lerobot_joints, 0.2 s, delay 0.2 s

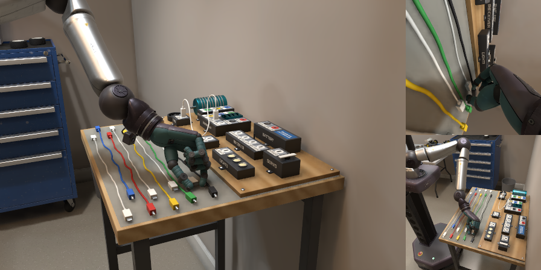R joints -37 84 -50 113 12 -29 7, 519 -189 832, 3 -73 -68, 100 4 0, 5, tips 15 32 124, 16 61 125, 6 44 73, -10 40 65, -21 40 59. Torso joints 752. Base. Camera 265 -842 1190, 36 87 -34, 92 -39 -2
{"j1.pos": -37.2, "j2.pos": 83.6, "j3.pos": -50.0, "j4.pos": 112.5, "j5.pos": 12.1, "j6.pos": -28.7, "j7.pos": 6.8, "grip.pos": 5, "thumb_x.pos": 14.7, "thumb_y.pos": 32.4, "thumb_z.pos": 124.0, "index_x.pos": 15.5, "index_y.pos": 60.9, "index_z.pos": 124.8, "middle_x.pos": 6.5, "middle_y.pos": 43.5, "middle_z.pos": 73.4, "ring_x.pos": -9.6, "ring_y.pos": 40.1, "ring_z.pos": 65.0, "little_x.pos": -21.1, "little_y.pos": 39.6, "little_z.pos": 58.9, "t1.pos": 751.8, "forward.pos": 0.0, "left.pos": 0.0, "turn_left.pos": 0.0}

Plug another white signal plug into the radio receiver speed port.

{"j1.pos": -42.1, "j2.pos": 83.7, "j3.pos": -49.8, "j4.pos": 113.1, "j5.pos": 15.3, "j6.pos": -25.6, "j7.pos": 6.6, "grip.pos": 14, "thumb_x.pos": 15.1, "thumb_y.pos": 27.7, "thumb_z.pos": 124.5, "index_x.pos": 14.0, "index_y.pos": 69.1, "index_z.pos": 126.4, "middle_x.pos": 6.4, "middle_y.pos": 43.6, "middle_z.pos": 73.8, "ring_x.pos": -9.6, "ring_y.pos": 40.2, "ring_z.pos": 65.4, "little_x.pos": -20.9, "little_y.pos": 39.7, "little_z.pos": 59.4, "t1.pos": 751.6, "forward.pos": 0.0, "left.pos": 0.0, "turn_left.pos": 0.0}
